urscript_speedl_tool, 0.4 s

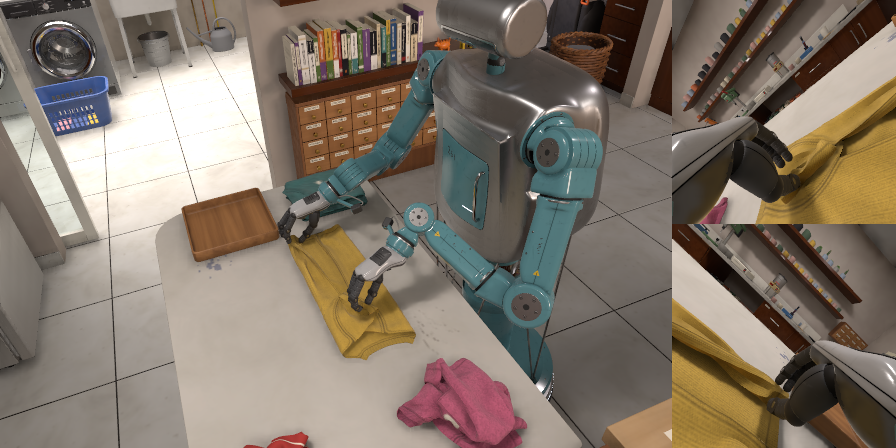R -168 868 1074, -36 92 -14, -87 -38 -32, 22, tips 16 30 124, 21 66 125, 4 67 125. L 0 855 819, -24 95 -19, 74 31 60, 21, tips 14 -30 124, 21 -66 125, 4 -66 125. Base. Camera 899, -4 61 79, 100 7 0

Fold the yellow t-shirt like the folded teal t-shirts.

speedl(in_tool([0.002, 0.000, -0.001, 0.40, -0.01, 0.00]), a=5) # right
rq_move(169) # right
set_thumb([-0.002, 0.003, 0.000]) # right
set_index([0.000, 0.000, 0.000]) # right
set_middle([0.000, 0.000, 0.000]) # right
speedl(in_tool([0.001, 0.000, -0.001, -0.29, 0.04, 0.09]), a=5) # left
rq_move(172) # left
set_thumb([-0.001, -0.004, -0.001]) # left
set_index([0.000, 0.002, -0.001]) # left
set_middle([0.000, 0.000, 0.000]) # left
set_base([0.000, 0.000, 0.000])
